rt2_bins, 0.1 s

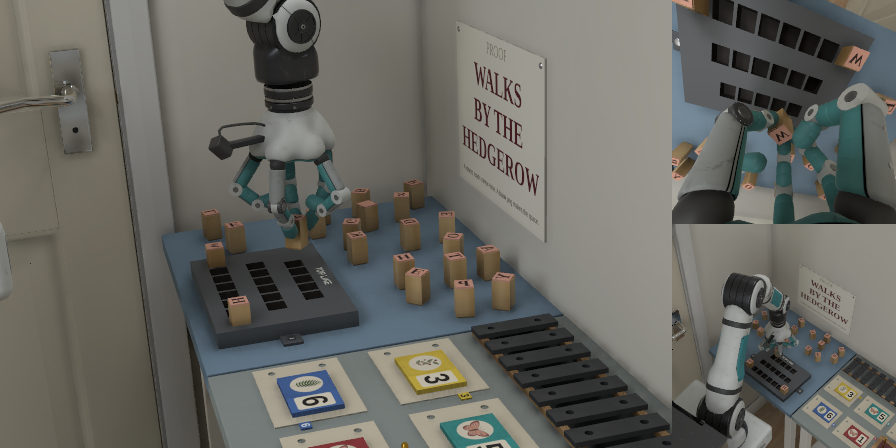R 534 139 83, 0 1 -100, 69 72 0, 16, tips 0 -23 146, 26 -9 108, 7 10 147, -7 10 146, -26 -8 108. Camera 107 -1126 559, 33 88 -34, 93 -37 -6

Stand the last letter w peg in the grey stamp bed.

0 126 113 128 128 129 90 253 128 128 128 128 128 128 128 128 128 128 128 128 128 128 128
